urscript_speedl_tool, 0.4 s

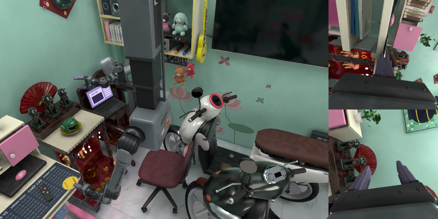R -695 905 1497, -100 0 3, 0 -100 0, 70. L -720 1499 1001, -90 0 45, -1 -100 0, 0. Base. Camera 1500, -2 62 78, 100 3 0

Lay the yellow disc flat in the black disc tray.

speedl(in_tool([0.000, 0.000, 0.000, 0.00, 0.00, 0.00]), a=5) # right
rq_move(65) # right
speedl(in_tool([-0.004, 0.074, -0.006, 0.00, -0.05, 0.00]), a=5) # left
rq_move(255) # left
set_base([0.000, 0.000, 0.000])
